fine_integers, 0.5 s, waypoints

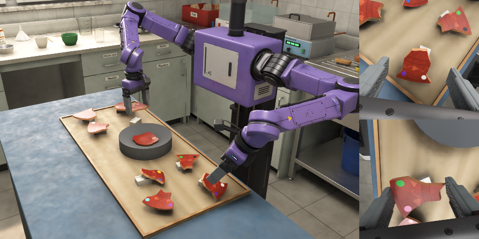R 440 -131 94, -5 3 -100, 98 20 -4, 82. L 478 386 99, 17 -53 -83, -90 -42 9, 94. Base. Camera 1079 984 672, -54 -71 -44, -80 60 1
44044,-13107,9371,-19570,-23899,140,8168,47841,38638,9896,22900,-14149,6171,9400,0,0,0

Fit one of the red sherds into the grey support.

45579,-1152,12599,-25417,-15815,32,7500,47871,38695,9853,22895,-14143,6169,9400,0,0,-4
